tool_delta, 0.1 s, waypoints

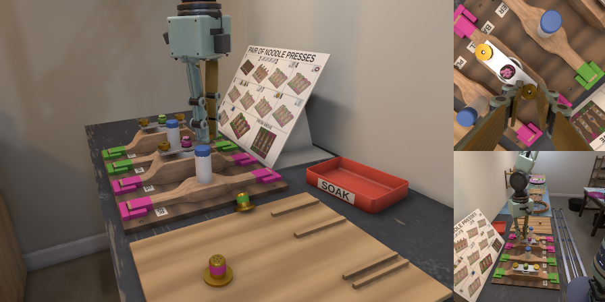R -54 228 708, 0 100 0, 51 0 86, 25. Camera 329, -1 37 93, 100 3 0

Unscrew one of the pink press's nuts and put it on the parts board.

R500500500500500445491
